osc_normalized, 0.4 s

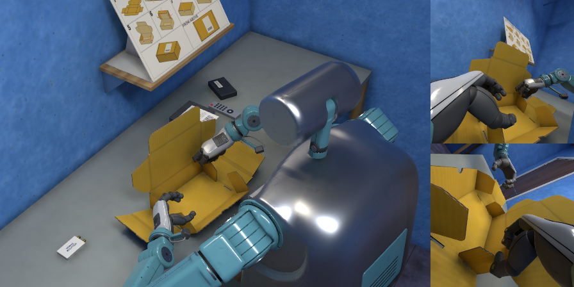R 520 -91 921, 44 19 -88, 11 96 26, 0, tips 15 23 105, 20 33 76, 6 43 74. L 397 94 969, 5 -91 -40, -95 8 -32, 44, tips 15 -16 124, 21 -75 125, 4 -75 125. Base. Camera -431 811 2138, 53 -54 -65, -71 -70 -1

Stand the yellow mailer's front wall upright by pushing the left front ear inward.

[0.000, 0.000, 0.000, 0.000, 0.000, 0.000, 0.96, 0.000, 0.000, 0.000, 0.000, 0.000, 0.000, 0.000, 0.000, 0.000, 0.053, 0.031, -0.168, -0.104, 0.053, 0.095, 0.08, 0.000, 0.000, 0.000, -0.002, -0.006, -0.002, -0.002, -0.008, 0.001, 0.000, 0.000, 0.000]
